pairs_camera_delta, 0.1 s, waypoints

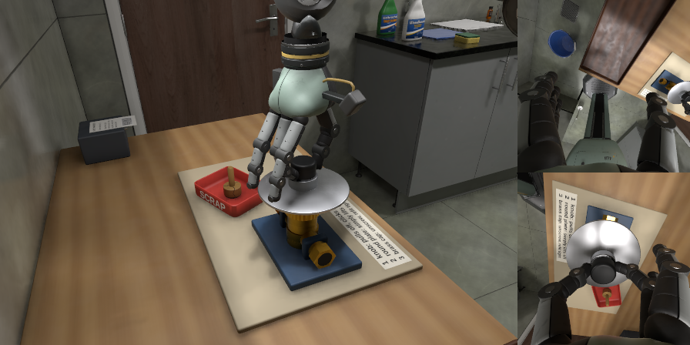R 67 -10 544, 5 87 49, -78 34 -53, 29, tips 0 -25 143, 23 78 145, 0 22 145, -23 78 145. L 239 -26 94, 5 87 49, -69 -33 65, 126, tips 0 76 145, 23 -74 147, 0 -74 147, -23 -74 147. Camera 428, -5 -87 -50

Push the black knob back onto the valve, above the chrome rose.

R: position x=-2 y=-1 z=+3 rotation rx=+0.7 ry=+0.4 rz=+0.0 grip=-13 thumb thumb_x=+0 thumb_y=+0 thumb_z=+0 index index_x=+0 index_y=+1 index_z=-1 middle middle_x=+0 middle_y=-1 middle_z=+0 ring ring_x=+0 ring_y=+1 ring_z=-1 | L: position x=+0 y=+0 z=+1
